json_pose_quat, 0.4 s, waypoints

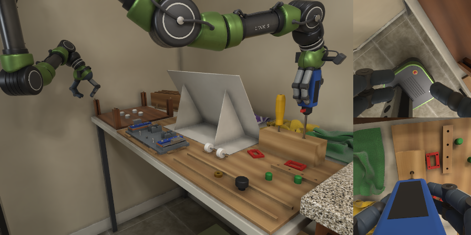R 755 -422 208, 0 0 -100, -100 -1 0, 35, tips 0 -27 144, 12 25 145, -12 25 145. L 327 422 159, 0 0 -100, 75 -66 0, 40, tips 0 29 129, 12 -28 131, -12 -28 131. Base. Camera 44 -775 366, 54 80 -28, 82 -57 -5
{"right": {"position": [0.755, -0.422, 0.208], "rotation": [0.001, 0.709, -0.705, 0.001], "gripper": 0.035, "thumb": [0.000, -0.027, 0.144], "index": [0.012, 0.025, 0.145], "middle": [-0.012, 0.025, 0.145]}, "left": {"position": [0.327, 0.422, 0.159], "rotation": [0.001, -0.911, -0.413, 0.002], "gripper": 0.040, "thumb": [0.000, 0.029, 0.129], "index": [0.012, -0.028, 0.131], "middle": [-0.012, -0.028, 0.131]}, "base": [0.000, 0.000, 0.000]}

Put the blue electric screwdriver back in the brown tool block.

{"right": {"position": [0.755, -0.422, 0.197], "gripper": 0.020, "thumb": [0.000, 0.012, 0.126], "index": [0.012, -0.009, 0.130], "middle": [-0.012, -0.008, 0.131]}, "left": {"position": [0.326, 0.422, 0.159], "middle": [-0.012, -0.027, 0.131]}}
